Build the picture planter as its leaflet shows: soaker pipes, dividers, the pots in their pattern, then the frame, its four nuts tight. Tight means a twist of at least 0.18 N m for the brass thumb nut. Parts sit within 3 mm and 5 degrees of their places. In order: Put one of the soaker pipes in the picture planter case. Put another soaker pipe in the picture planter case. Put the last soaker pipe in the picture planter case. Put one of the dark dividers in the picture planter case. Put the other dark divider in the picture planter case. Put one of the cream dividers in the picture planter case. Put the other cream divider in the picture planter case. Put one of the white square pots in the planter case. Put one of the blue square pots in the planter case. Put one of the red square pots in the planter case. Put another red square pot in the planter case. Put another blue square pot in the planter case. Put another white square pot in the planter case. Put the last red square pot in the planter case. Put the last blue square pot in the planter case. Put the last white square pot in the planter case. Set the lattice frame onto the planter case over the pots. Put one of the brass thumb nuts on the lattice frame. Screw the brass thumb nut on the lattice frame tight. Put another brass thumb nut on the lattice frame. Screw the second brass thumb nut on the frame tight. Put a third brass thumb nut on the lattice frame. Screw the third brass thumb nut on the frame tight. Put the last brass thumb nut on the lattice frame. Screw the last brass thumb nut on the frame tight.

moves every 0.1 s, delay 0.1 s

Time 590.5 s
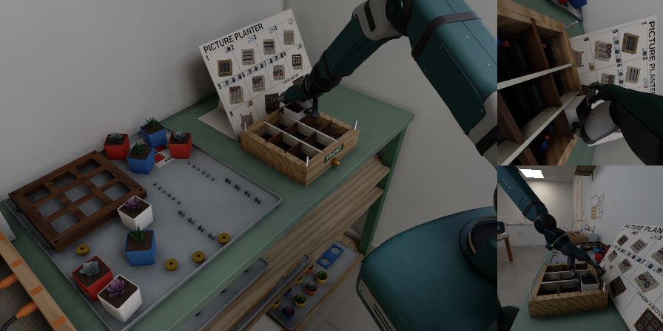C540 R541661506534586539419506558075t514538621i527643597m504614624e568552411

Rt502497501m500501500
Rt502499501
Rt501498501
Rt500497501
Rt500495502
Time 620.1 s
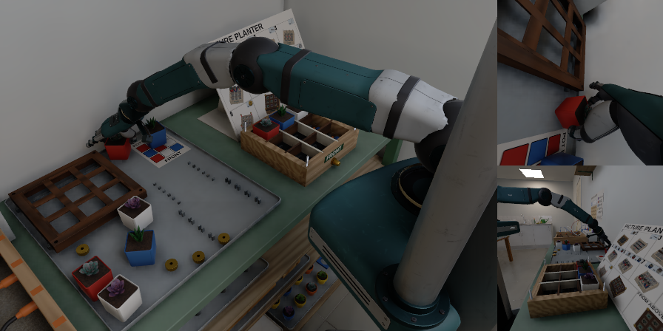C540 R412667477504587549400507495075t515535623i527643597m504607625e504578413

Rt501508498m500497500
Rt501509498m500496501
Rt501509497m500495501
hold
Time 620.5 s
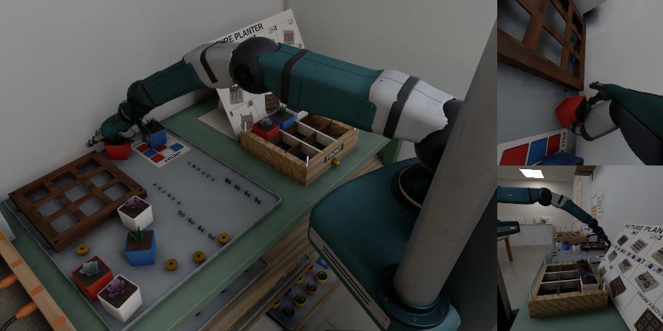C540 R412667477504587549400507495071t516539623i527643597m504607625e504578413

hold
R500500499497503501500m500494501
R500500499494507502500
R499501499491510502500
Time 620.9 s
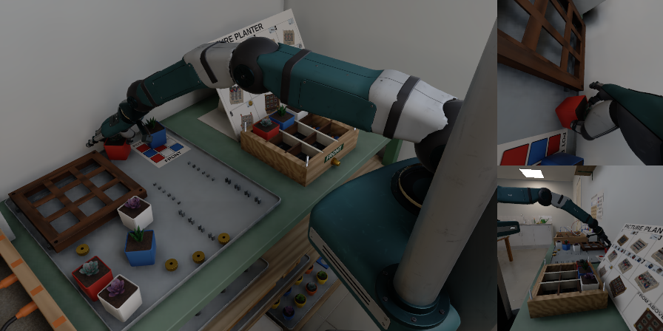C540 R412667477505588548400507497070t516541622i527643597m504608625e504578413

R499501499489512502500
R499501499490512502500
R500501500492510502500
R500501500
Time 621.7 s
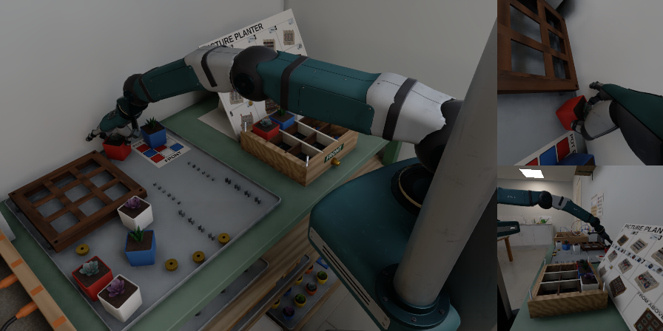C540 R411664476509594533401504514070t517541622i527643597m503609625e505577414

R502444500
R512443501501500500500
R526450501501502500500
R542463501500504500500
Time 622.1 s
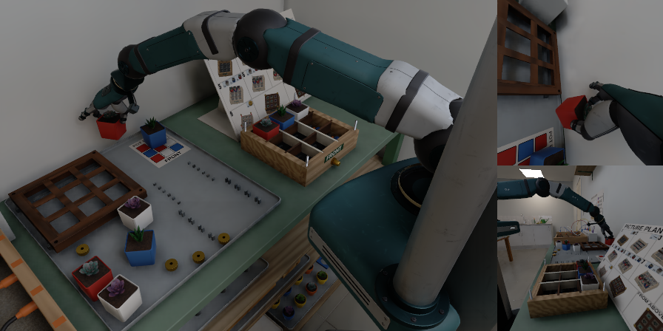C540 R413645477508593536401504511070t517541622i527643597m503609625e507563412

R553477501500505500500
R560489502501506501500
R562495502501506501500
R563498503501506500500
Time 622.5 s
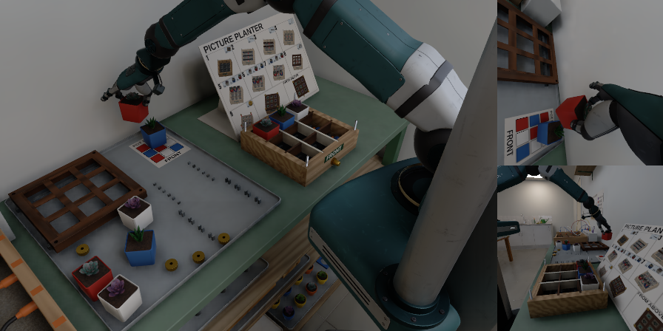C540 R436634477509592537402502518070t517541622i527643597m503609625e522535410

R562500503500507500500
R563501503500507500500
R563501503501507500500
R563500503501508500500
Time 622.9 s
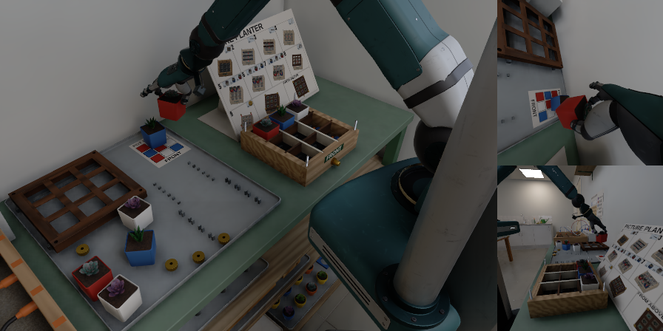C540 R458634477511592537403501526070t517541622i527643597m503609625e531526409

R563500504501509500500
R563500504501509500500
R563501504501509500500
R563500504501510500500
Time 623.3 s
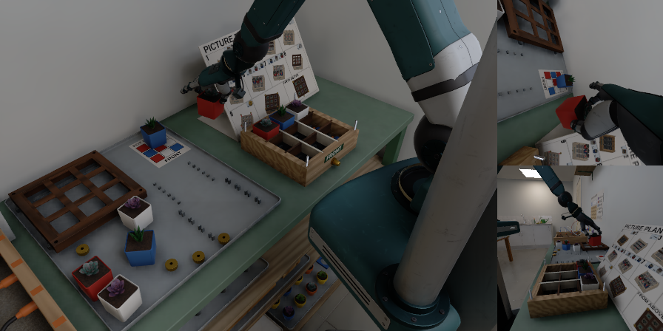C540 R484634478514592537407499537070t517541622i527643597m503609625e542518407

R563500504501511500500
R564500504501511500500
R564501504501511499500
R563503504501512499500
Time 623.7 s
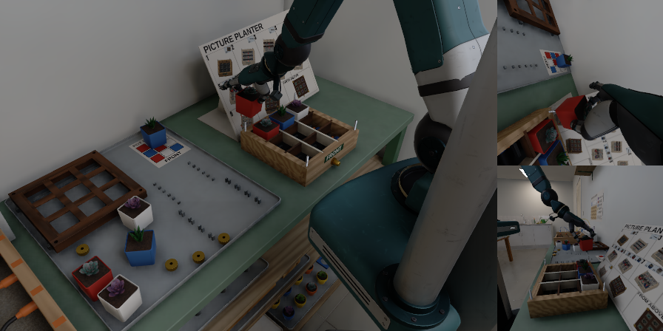C540 R509634479519591536414498550070t517541622i527643597m503609625e552513405

R562507503501513500500
R557517503501512500500
R549528503501510499500
R531536503501506499500
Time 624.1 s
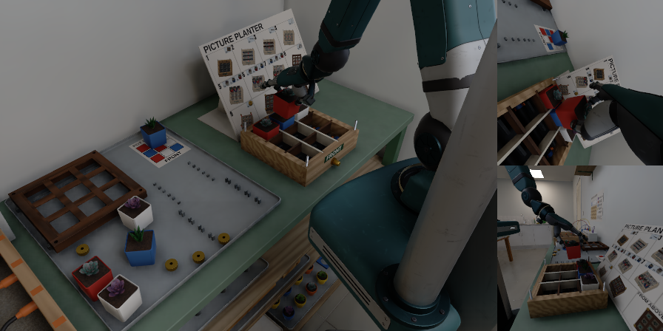C540 R536638479526591534425497566070t517541622i527643597m503609625e561513409

R514535503
R504523501500501500500
hold
hold
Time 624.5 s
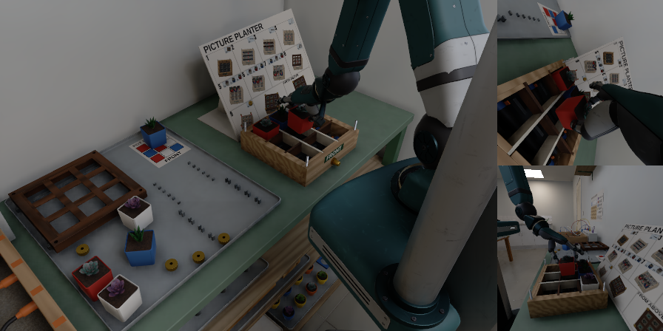C540 R541650480527590533427497569070t517541622i527643597m503609625e560518417

hold
R500503501502497497500
R500508501504494495500
R500516501503495496500
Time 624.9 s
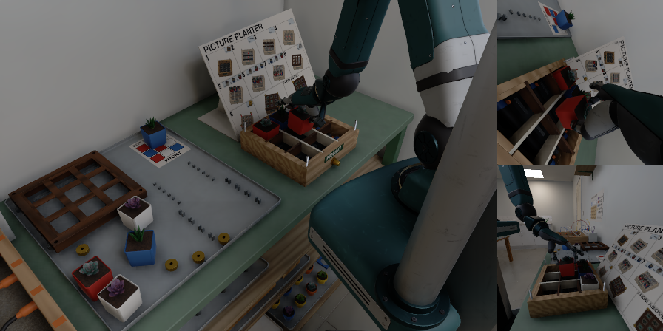C540 R542650480528590534426497567070t517541622i527643597m503609625e559519418

R500521501502497497500
R500520500
R500516499
R500511500
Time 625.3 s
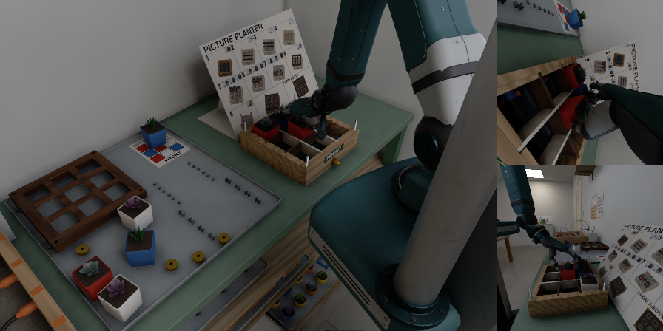C540 R542658481530587539423499563070t517541622i527643597m503609625e557525424

R501507501
R501504501
hold
hold
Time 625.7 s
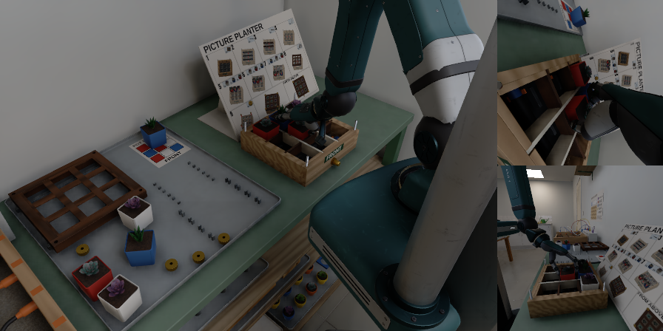C540 R542661481530587539423499563069t517542622i527643597m503609625e556528427

Rt498498499m502502500
Rt498499499m502503500
Rm503503500
Rt499497499
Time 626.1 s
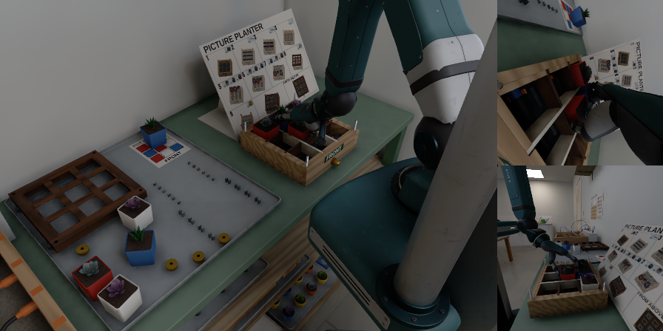C540 R542661481530587539423499563072t515540621i527643597m505611625e556528427

Rt500495501m500499500
Rt500494501m498499499
Rm497499500
Rt500497501m498498500
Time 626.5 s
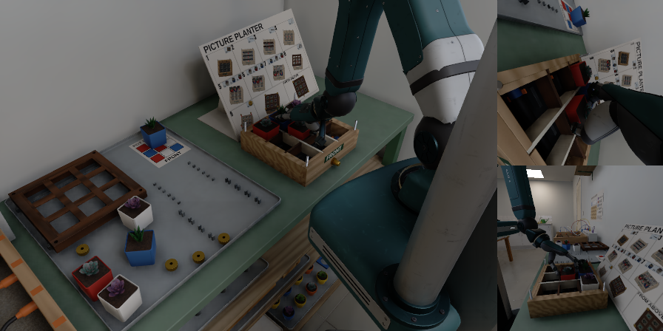C540 R542661481530587539423499563076t515536621i527643597m505611625e556528427

Rm500499500
hold
hold
R500498499507500503500t500501500
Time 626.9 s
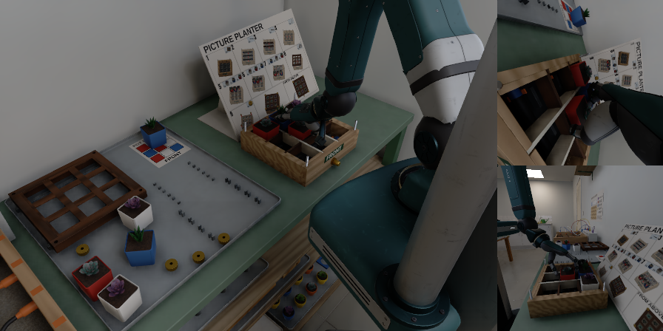C540 R542661481530587539423499563078t515533622i527643597m504610625e556528427

R499496499513501505500
R498496500514501506500t500499500
R497498502512501505500t500497501
R497500502507500503500
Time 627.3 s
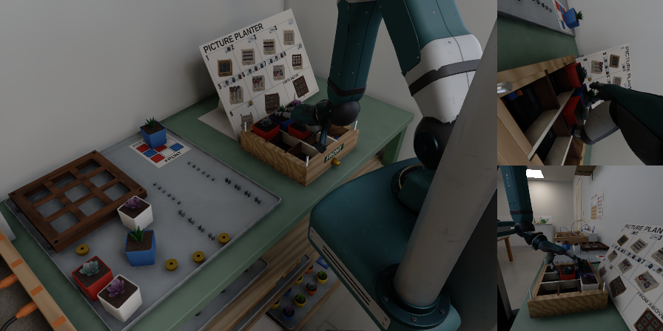C540 R541660481525582552424483563078t515534622i527643597m504610625e555532431

R498500502503500501500t501498501
Rt501498501
R499500501
hold
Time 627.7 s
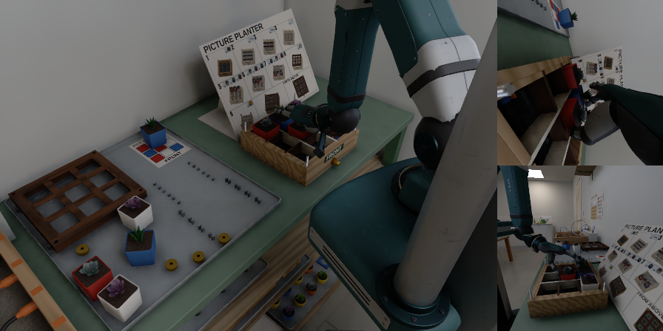C540 R541660482523580555424479562081t515531624i527643597m504610625e555533431

hold
R501486499
R499473498500500501500
R484468499497499503500
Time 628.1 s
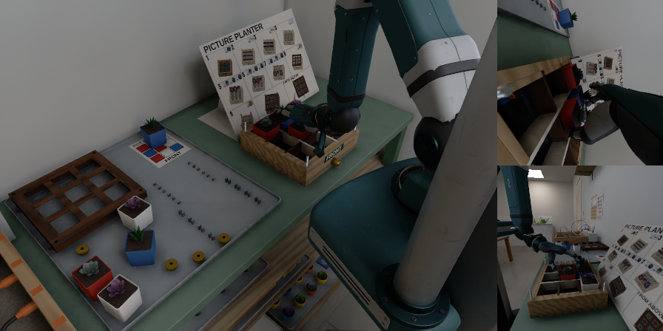C540 R540658482523580555424479562082t515529624i527643597m504610625e555532430

R466473502494497504500
R452482504492496505500t500499500
R445490504492496506500
R442496504491496507500
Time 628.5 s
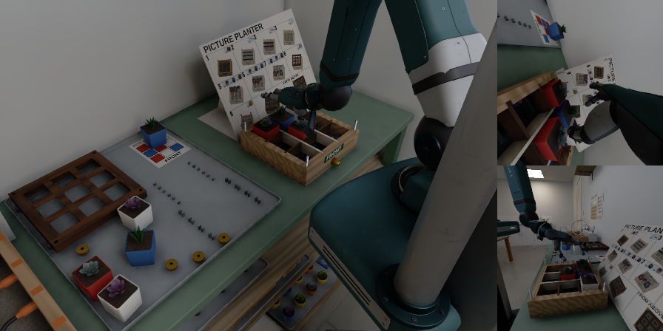C540 R528647483517585550423479560082t515530624i527643597m504610625e553522419

R440498504491497506500
R439499503490497506500
R439499503490498505500
R440499503491498505500
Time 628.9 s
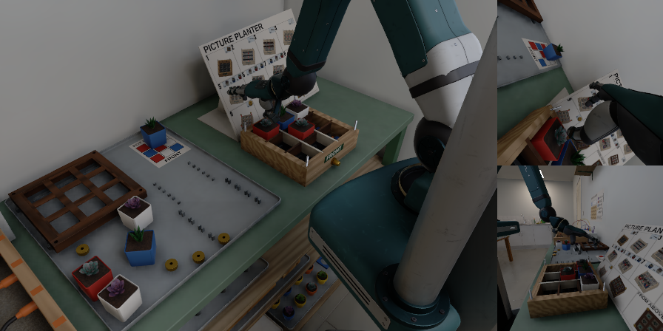C540 R504646484507592539422481560083t515529624i527643597m504610625e545523417

R440499503491499505500
R440499503490500504500
R439499503490500504500
R439499503491501504500
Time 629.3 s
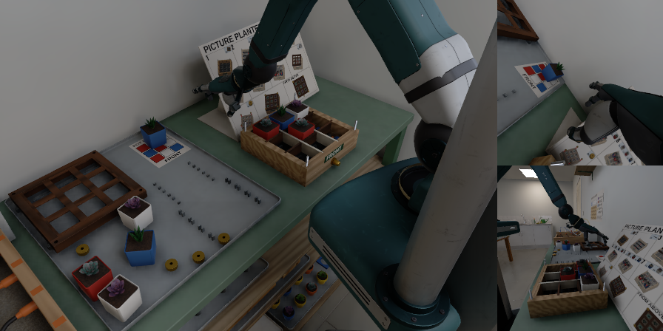C540 R477646486501597524422486561083t515529624i527643597m504610625e534530417

R440500503491501503500
R440501503491502503500
R441502504491503502500
R441505504491503502500
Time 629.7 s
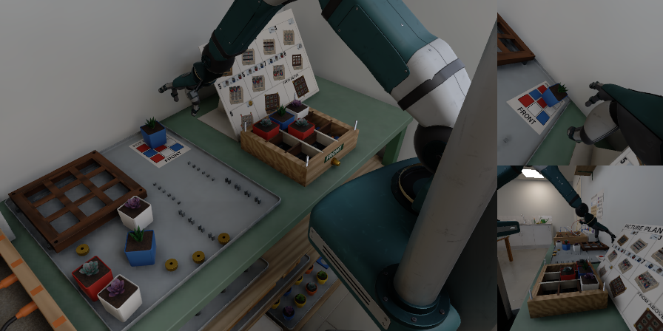C540 R455646487498599512424491564083t515528624i527643597m504610625e526538418

R445510503492503502500
R463520502495502502500
R482526501498501501500
R495519501
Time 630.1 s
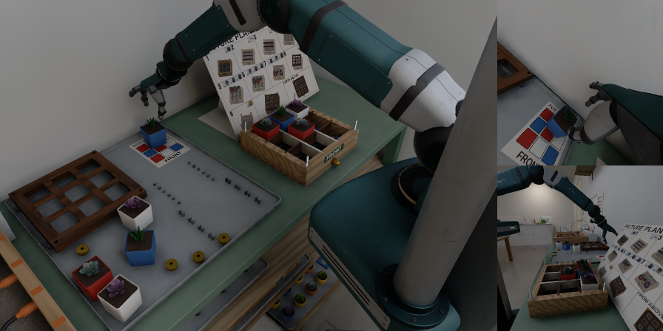C540 R433652488497600500427498568083t515528624i527643597m504610625e515558420

hold
hold
hold
R500508500499502502500t500501500
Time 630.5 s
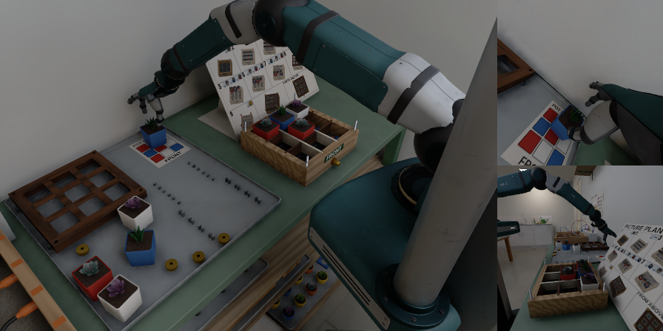C540 R432656488497600500427498568083t515528624i527643597m504610625e515559421

R500516499499504503500
R501522499499504503500
R501521499
R501518498
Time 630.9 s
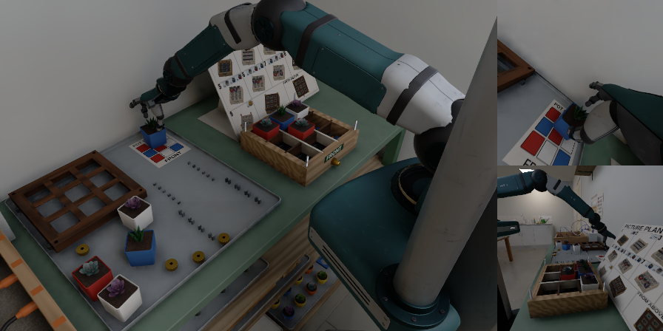C540 R432661488494600499430496571083t515529624i527643597m504610625e514562421

R501512498
hold
Rm500499501
R500500500
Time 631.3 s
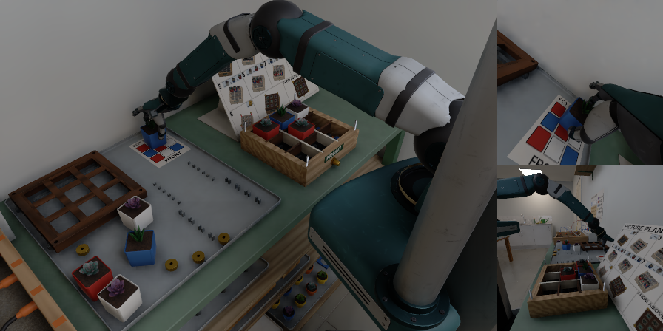C540 R432667487493600499430496571083t515529624i527643597m504610624e513565422

R500500500
Rt500505500m500496501
Rt500508499m500495501
Rt500509498
Rt501509498
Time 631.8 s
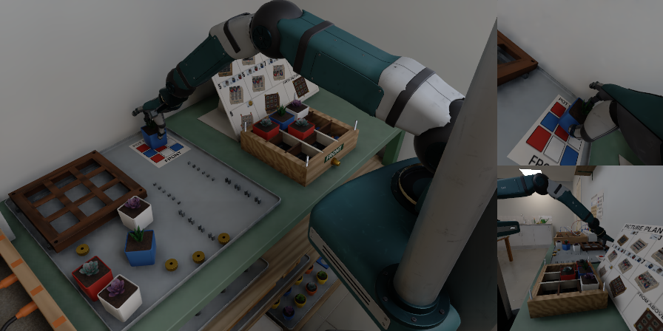C540 R432667487493600499430496571074t515536623i527643597m504606626e513565422

Rt501509498
Rt501509497m499499500
Rt501509497
hold
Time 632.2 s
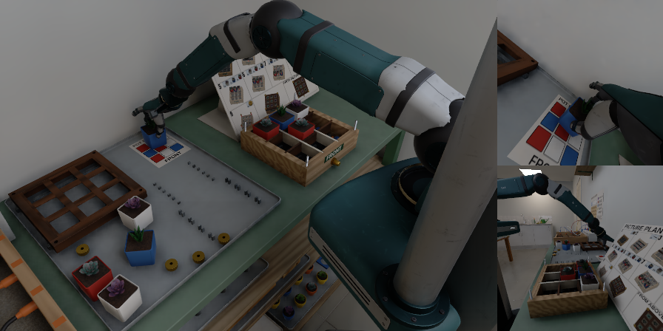C540 R432667487493600499430496571070t516541622i527643597m504609625e513565422

Rm501496501
Rm501494501
hold
hold
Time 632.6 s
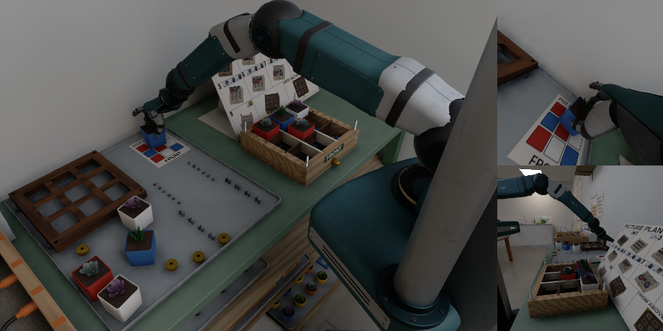C540 R432667487493600499430496571069t517542622i527643597m503610625e513565422

R501500500502495497500
R501500501505489493500
R501500501508483490500
R502501502510480488500
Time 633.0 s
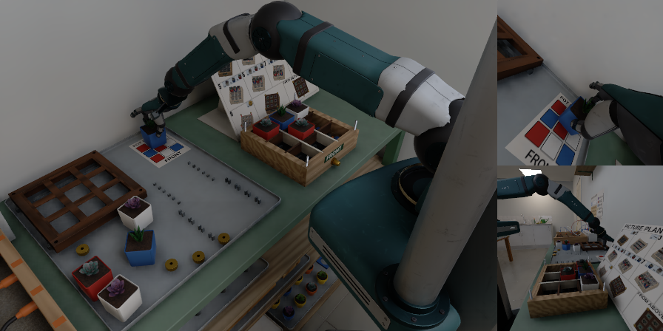C540 R433667487502600505421498561069t517542622i527643597m503610625e513566422

R503501502512478489500
R503501502513478490500
R502501501514478491500
R502501501514479491500
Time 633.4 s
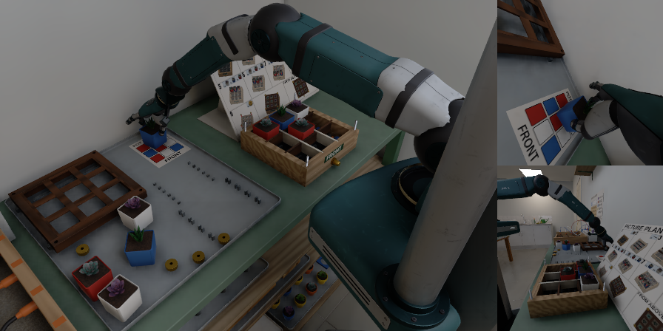C540 R434667489511597523407502537069t517542622i527643597m503609625e513567421

R502501502515479492500
R503501502516480493500
R503501502515483495500
R502501502512487496500
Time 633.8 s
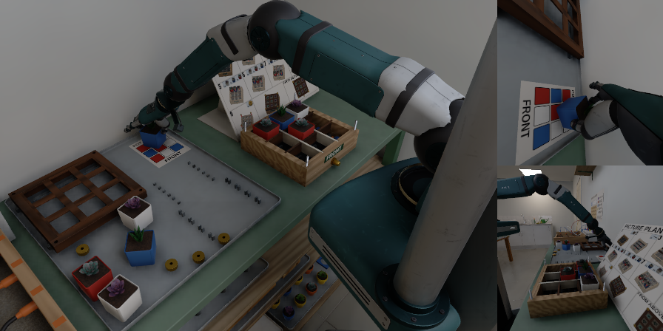C540 R435667491510586550401508507069t517542622i527643597m503609625e513565420

R501501501507492498500
R500498500502498499500
R500486500496503501500
R500472500493507502500
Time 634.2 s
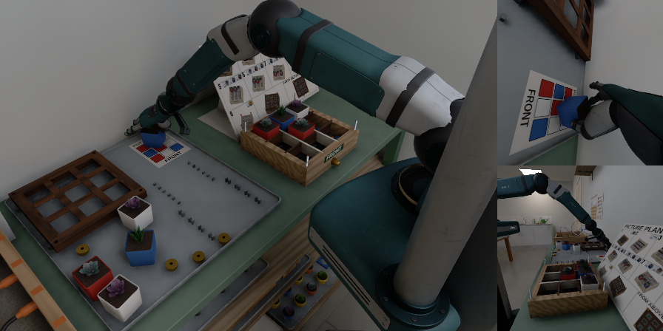C540 R435666491509583555400510501069t517542622i527643597m503609625e513564420

R501455500494506501500
R504446499497503501500
R517448496499503501500
R533459492499504501500
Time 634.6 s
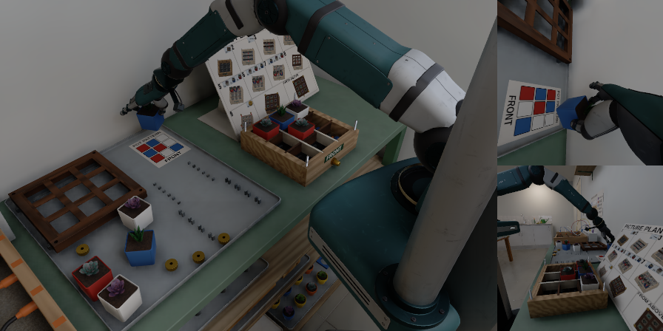C540 R436648490510586549401508508069t517542622i527643597m504609625e516553418

R548476489499505501500
R556491487499506501500
R560499487499507502500
R560500487499508502500
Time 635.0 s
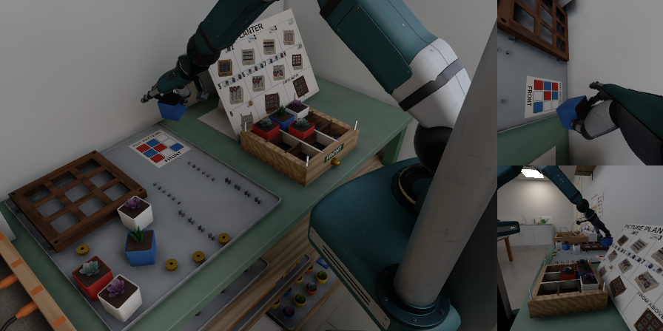C540 R459640485512587547401505516069t517542622i527643597m504609625e528531413

R561500487499508501500
R560500487499508501500
R560501487499509502500
R561501487499510502500
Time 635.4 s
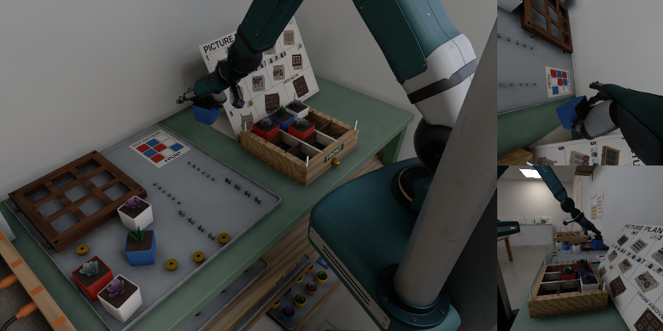C540 R483640478515588545404502528069t517542622i527643597m504609625e539521409

R561500488499510501500
R561500488499510501500
R561500487500511501500
R561501487500512502500
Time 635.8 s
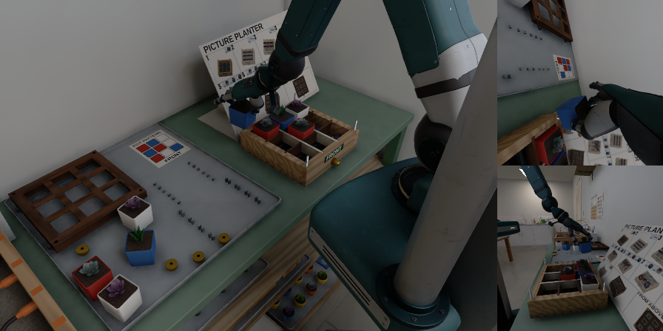C540 R508640472519589542409500542069t517542622i527643597m504609625e550514406

R560505488500513502500
R556512489499512501500
R538522494500508500500
R519529498500504500500
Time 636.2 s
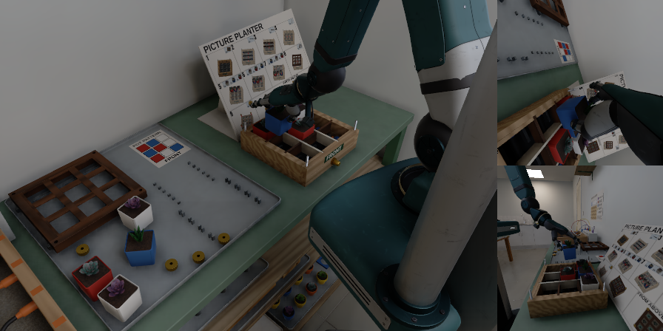C540 R529644467523589538417498555069t517542622i527643597m504609625e556513408

R507521501
R503508501
hold
hold
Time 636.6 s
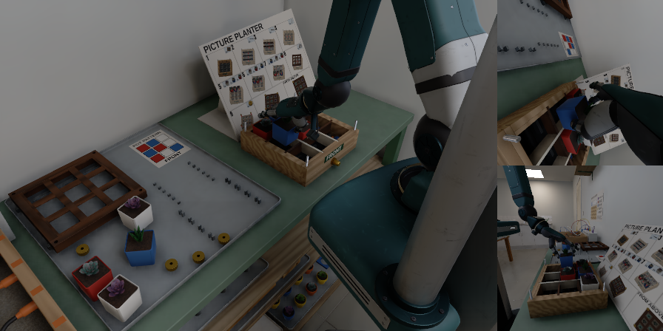C540 R530650467524589538417498556069t517542622i527643597m504609625e554517413

R499511501
R499521501501499500500
R499525501
R500522501
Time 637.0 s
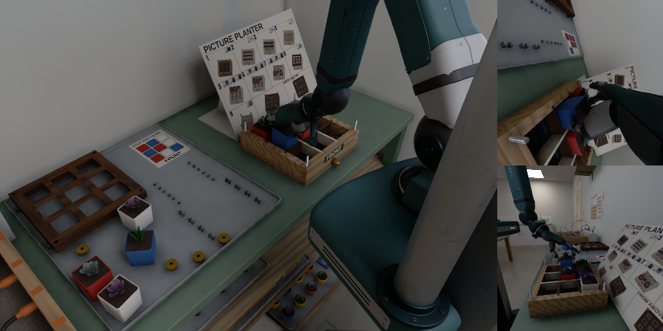C540 R530655468524589539417498556069t517542622i527643597m504609625e552520417

R501516500
R501509500
R500504500
hold
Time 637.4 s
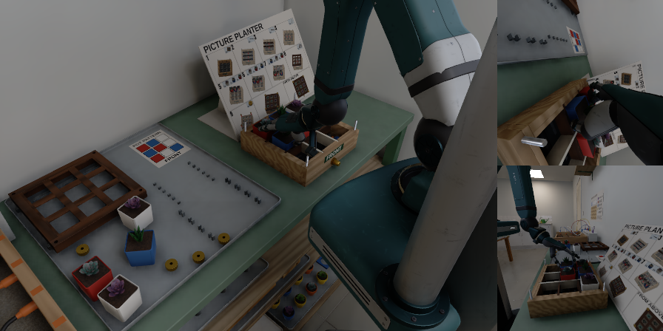C540 R530661468524589539417498556069t517542622i527643597m504609625e550526422

R500500500500500500500
hold
Rt498497500m501503500
Rt498498499m501505499
Rm502505499
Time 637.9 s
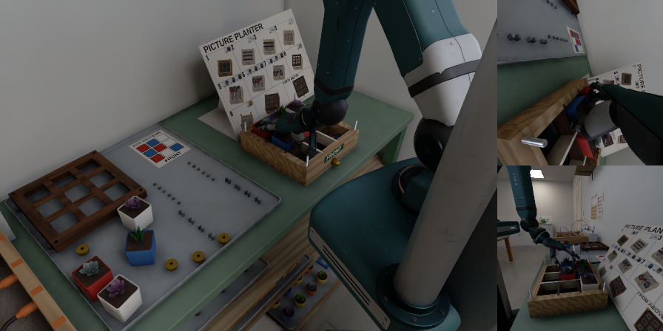C540 R530661468524589539417498556071t516541622i527643597m504611625e549526423

Rt499498499m501503498
Rt499492502m500499500
Rt500493502
Rm499497501
